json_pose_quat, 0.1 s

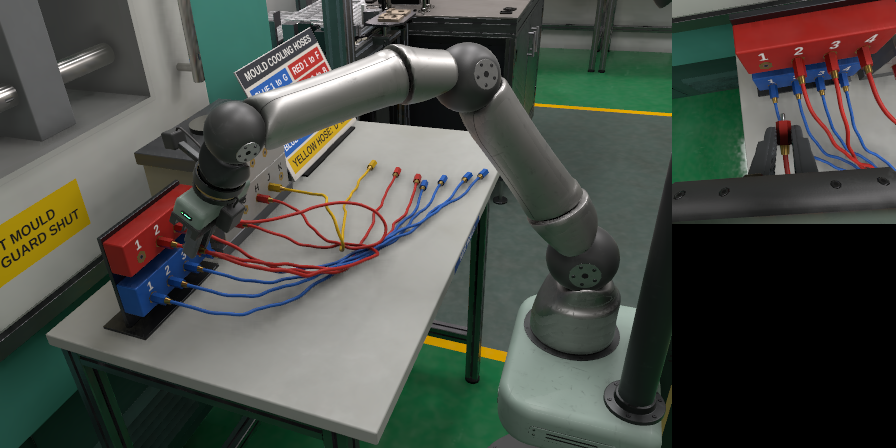R 570 332 177, 49 -5 -87, -10 -100 0, 16. Base. Camera 47 943 664, 37 -77 -52, -92 -39 -8
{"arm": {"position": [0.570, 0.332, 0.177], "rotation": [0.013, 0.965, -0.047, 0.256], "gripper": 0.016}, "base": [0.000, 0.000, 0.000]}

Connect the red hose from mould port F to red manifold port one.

{"arm": {"position": [0.608, 0.342, 0.160], "rotation": [0.003, 0.965, -0.009, 0.261], "gripper": 0.000}}
